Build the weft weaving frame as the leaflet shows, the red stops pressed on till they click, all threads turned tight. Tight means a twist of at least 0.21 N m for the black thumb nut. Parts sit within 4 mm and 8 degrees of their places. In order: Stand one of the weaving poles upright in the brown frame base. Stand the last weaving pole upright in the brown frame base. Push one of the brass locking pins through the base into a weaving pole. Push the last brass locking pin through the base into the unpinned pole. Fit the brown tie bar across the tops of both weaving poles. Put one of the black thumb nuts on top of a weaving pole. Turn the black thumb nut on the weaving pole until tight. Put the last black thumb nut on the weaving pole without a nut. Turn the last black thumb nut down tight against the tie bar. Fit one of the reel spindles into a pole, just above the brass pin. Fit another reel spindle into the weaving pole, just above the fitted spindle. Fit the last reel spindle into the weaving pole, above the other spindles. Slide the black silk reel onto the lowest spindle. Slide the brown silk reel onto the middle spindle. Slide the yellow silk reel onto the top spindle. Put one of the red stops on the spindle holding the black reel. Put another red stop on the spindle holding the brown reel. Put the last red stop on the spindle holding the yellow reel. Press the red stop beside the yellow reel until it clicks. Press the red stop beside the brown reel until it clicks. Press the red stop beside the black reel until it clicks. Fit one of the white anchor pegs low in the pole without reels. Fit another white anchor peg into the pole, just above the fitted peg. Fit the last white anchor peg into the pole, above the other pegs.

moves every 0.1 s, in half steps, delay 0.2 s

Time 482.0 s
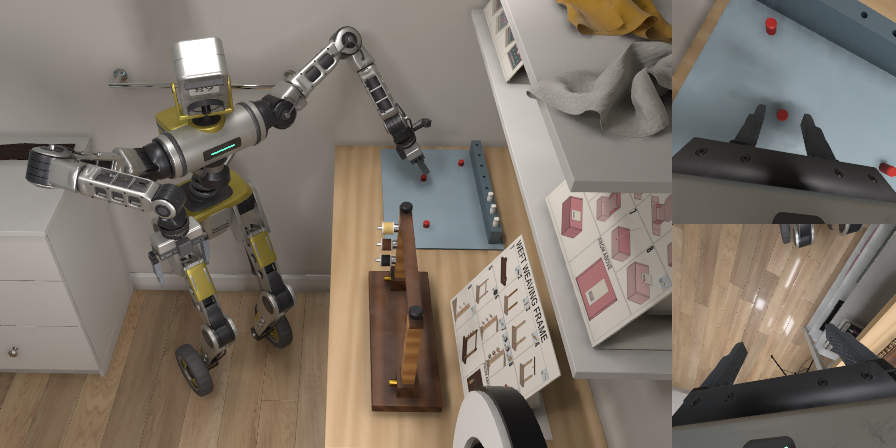C543 R409793523500600500578500562110e340730542 L572843688549586512522501403050e506743711

L500506500500500500490
L502514500
L504524501
L504534499498498502500
L506538499
L506536501
L504526501
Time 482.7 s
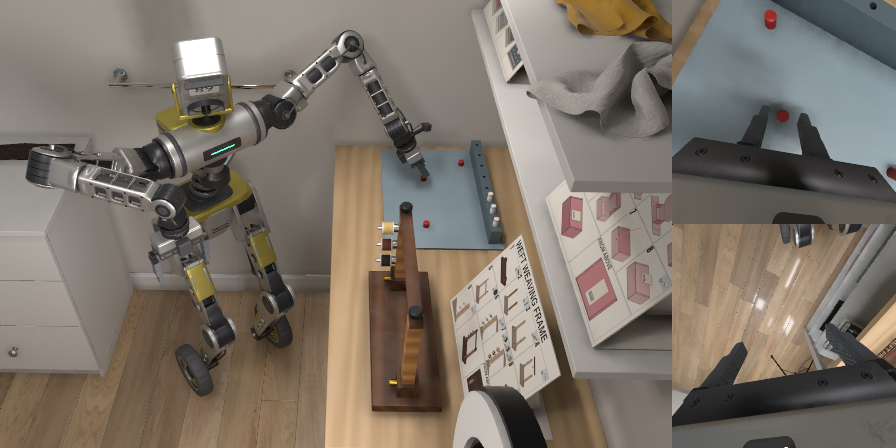C543 R409793523500600500578500562110e340730542 L573849688548587511523500403040e509749711

L502516500
hold
L500502500
hold
hold
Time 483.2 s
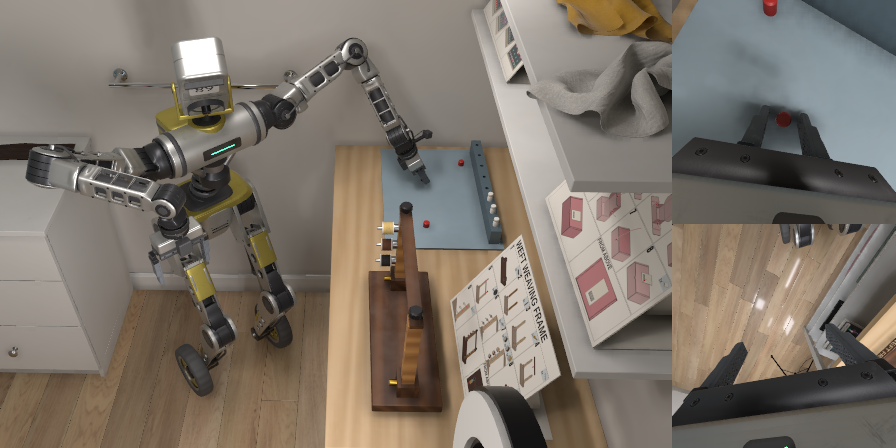C543 R409793523500600500578500562110e340730542 L574854688548587511523500403040e510752711

L500500500500500500460
hold
hold
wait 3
L500492500
L498482498
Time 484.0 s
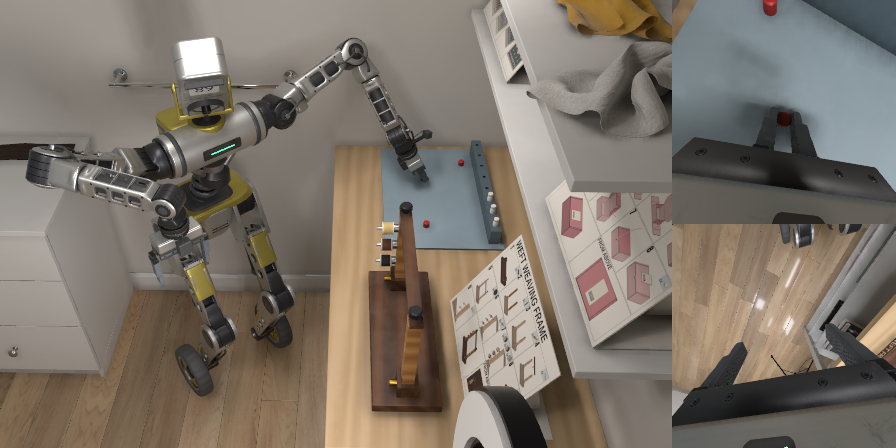C543 R409793523500600500578500562110e340730542 L574854688548587511523500403019e510752711

L498466498500500498500
L498452498
L494450487503504494500
L490456474508510491500e483482507
L485472457511516486500
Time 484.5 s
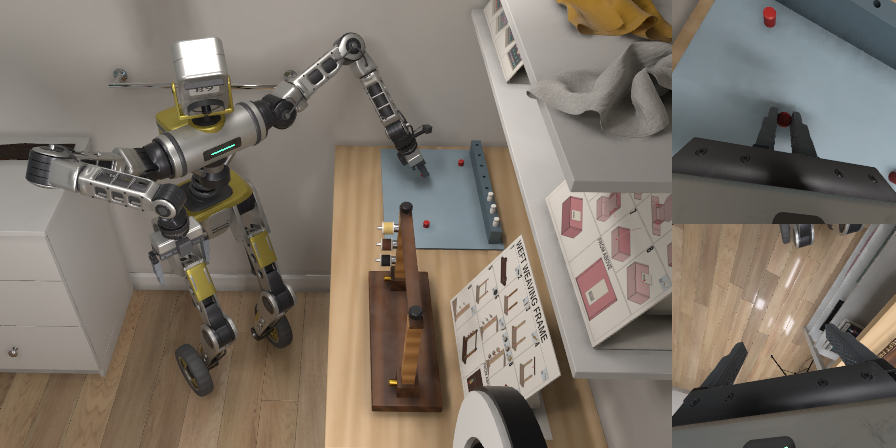C543 R409793523500600500578500562110e340730542 L573846688550586512523500403019e507745711

L479486446514518480500
L476494437514520476500
L475496433514522476500
L473498432516522476500
L473498432517522474500
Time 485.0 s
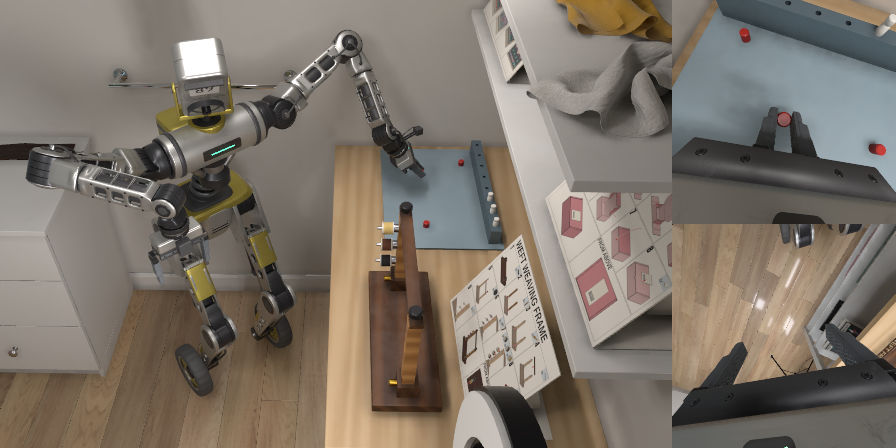C543 R409793523500600500578500562110e340730542 L568840674566575512507509401019e508750712

L473498432517522474500
L474496430517522474500
L472494430515522474500
L470494430515520474500
L470490428517518473500
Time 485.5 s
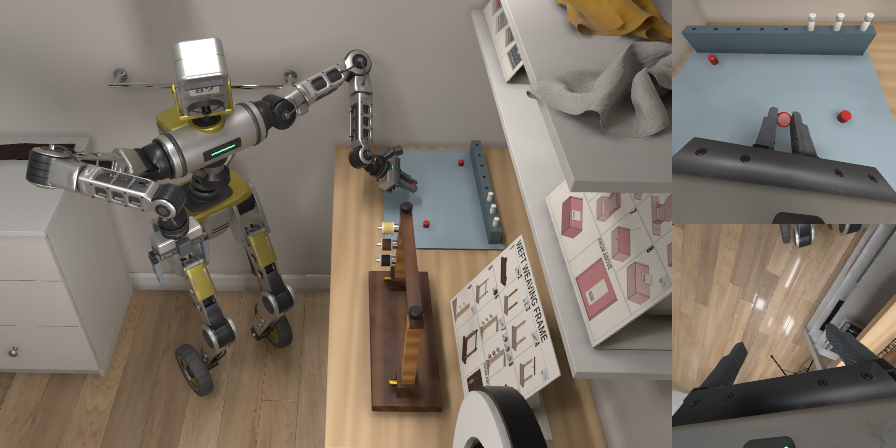C543 R409793523500600500578500562110e340730542 L561839654583555506490526404019e515769709

L468490425517518473500
L468488425517518473500
L468488425517518473500
L467488423517518473500
L467488423515518472500
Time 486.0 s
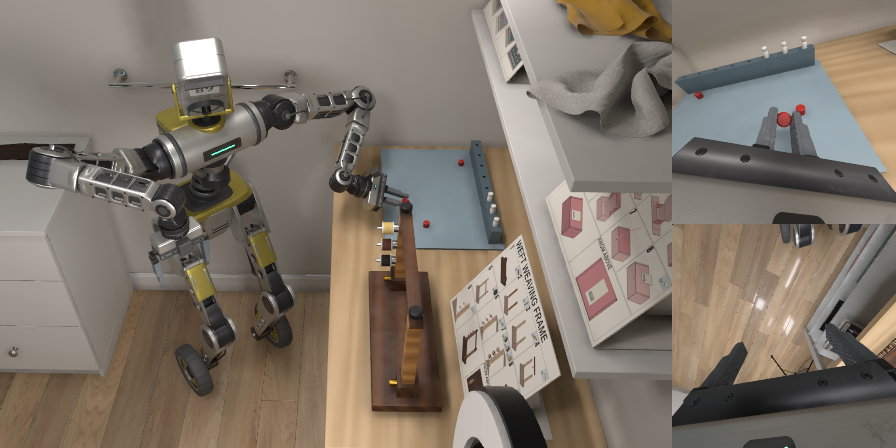C543 R409793523500600500578500562110e340730542 L552836634595532498483544412019e517798700

L465488423515518472500e496556444
L463488422517518471500
L461490422517518471500
L457492421517518473500
L451492418517518473500
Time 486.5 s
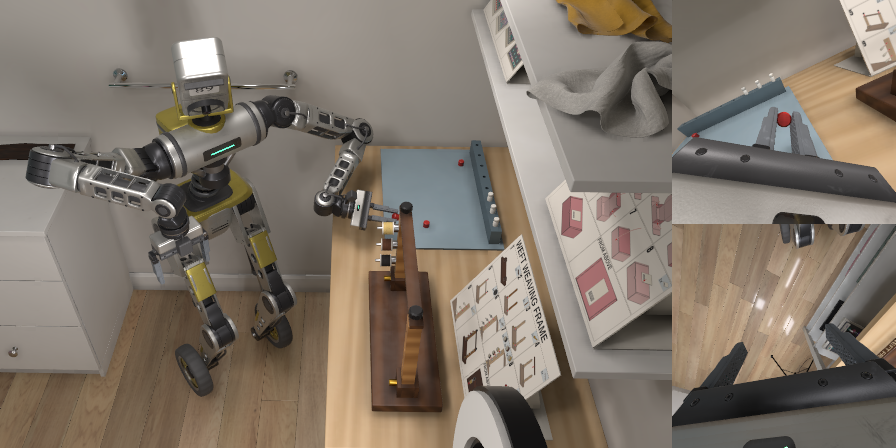C543 R409793523500600500578500562110e340730542 L543833612599508485484563424019e515815684

L447494418517518473500e479540444
L445494417519518473500e472540448
L445496417519518475500
L449496418517518474500
L455496423517516474500
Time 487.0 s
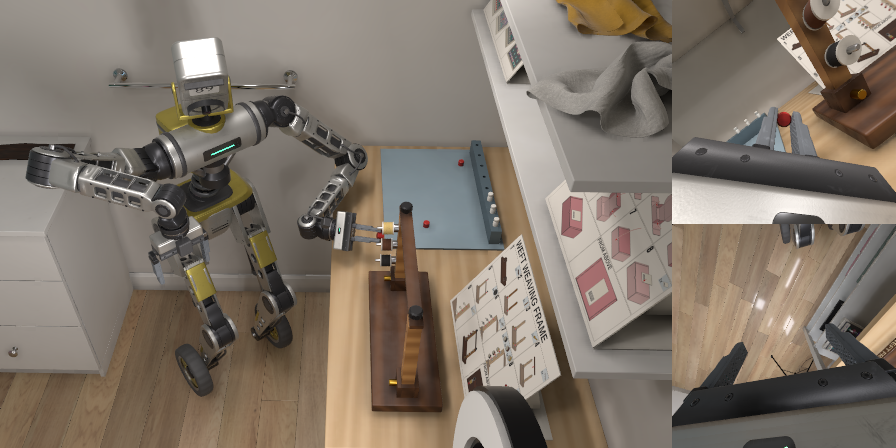C543 R409793523500600500578500562110e340730542 L529831589594486468491578439019e509825668

L467496435514512480500
L482496450509510485500
L497496469506506491500
L505498485503504496500
hold
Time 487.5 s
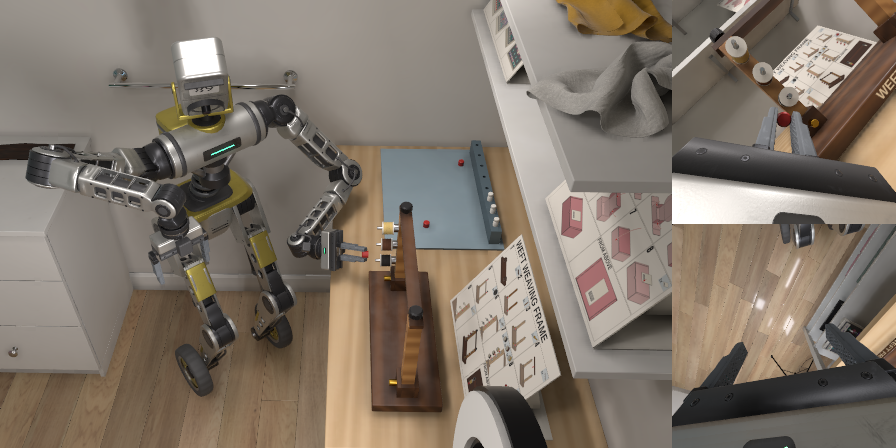C543 R409793523500600500578500562110e340730542 L520830572586474456500586449019e507827658

L502500498
hold
hold
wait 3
L501498496
L502494490
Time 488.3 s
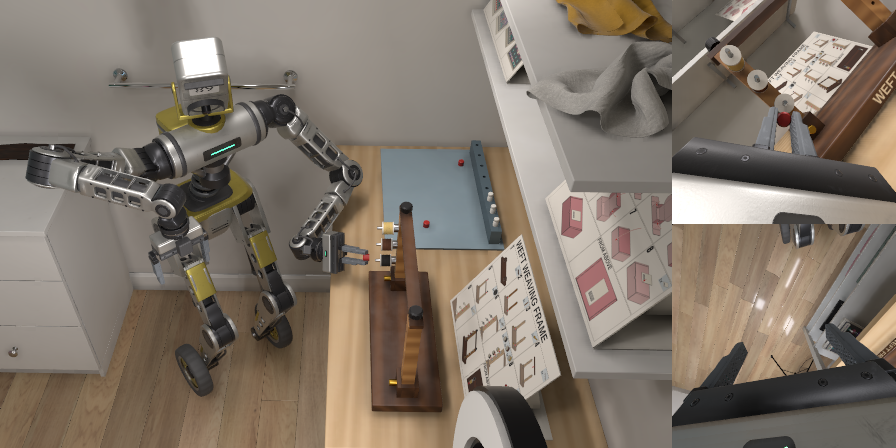C543 R409793523500600500578500562110e340730542 L521830570585473454500586450019e507827657

L503490484500498498500
L505490481
L508488479
L507488481500500498500
L506494489
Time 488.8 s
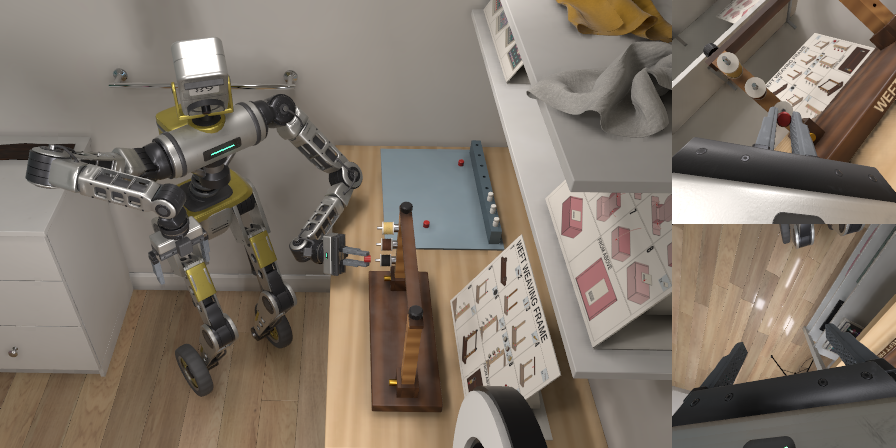C543 R409793523500600500578500562110e340730542 L522827566585472455502586450019e507827654

L503498496
hold
L500500500
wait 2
L500500500
L502500500
L504500499
